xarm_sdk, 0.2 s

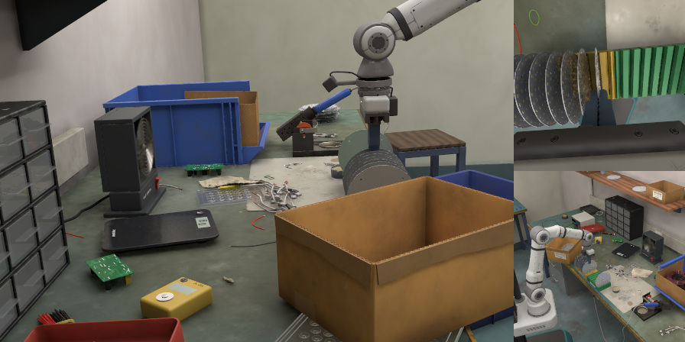R 482 182 890, 1 -1 -100, 30 -96 1, 1. Camera 250 1390 1201, 36 -89 -27, -93 -36 -5
arm.set_servo_cartesian([482.1, 182.0, 889.5, 179.2, -0.1, 17.2])
arm.set_gripper_position(4)

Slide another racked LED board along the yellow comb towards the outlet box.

arm.set_servo_cartesian([482.4, 182.2, 912.1, 179.1, -0.2, 17.3])
